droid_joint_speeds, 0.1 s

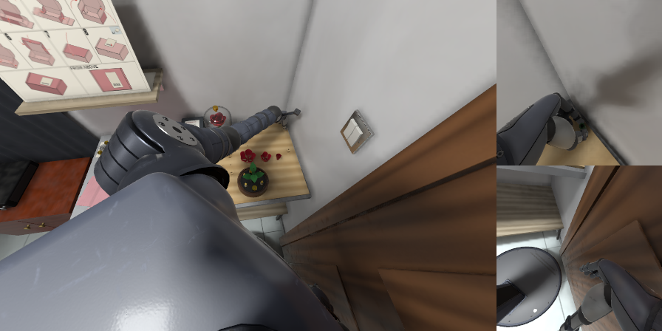R joints -46 6 -9 126 0 -68 3, 153 -164 807, -43 0 -90, 89 15 -43, 96, tips 15 -12 123, 21 106 124, 4 106 125, -13 107 122, -28 104 102. L joints 34 25 -15 42 23 -33 42, 675 428 828, 24 -26 -94, -76 -65 -1, 1, tips 15 -35 125, 16 -58 126, 6 -44 74, -10 -40 66, -22 -39 59. Torso joints 842. Base. Head 51 60. Camera 92 51 1536, 31 38 -87, 77 -63 0

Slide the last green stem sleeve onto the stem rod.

[0.00, 0.00, 0.00, 0.00, 0.00, 0.00, 0.00, 0.00, 0.000, 0.000, 0.000, 0.000, 0.000, 0.000, 0.000, 0.000, 0.000, 0.000, 0.000, 0.000, 0.000, 0.000, 0.000, -0.01, 0.00, 0.00, 0.01, 0.00, -0.01, 0.01, 1.00, -0.003, -0.016, 0.003, 0.000, 0.000, 0.000, 0.000, 0.000, 0.000, 0.000, 0.000, 0.000, 0.000, 0.000, 0.000, 0.000, 0.000, 0.000, 0.00, 0.00, 0.00]
